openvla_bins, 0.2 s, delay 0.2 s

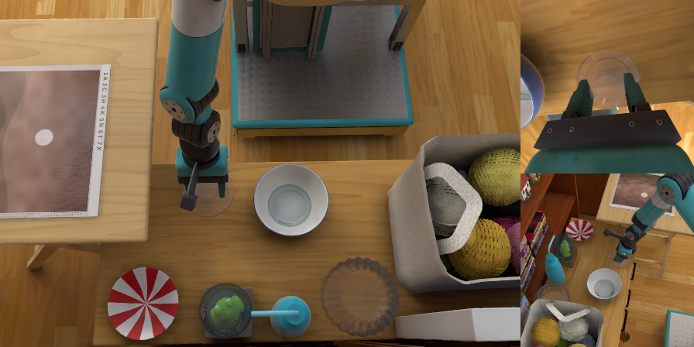R -109 28 981, 1 60 80, -100 2 -1, 51. Camera 1483, 0 -31 -95

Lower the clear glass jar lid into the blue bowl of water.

151 125 101 132 128 128 113
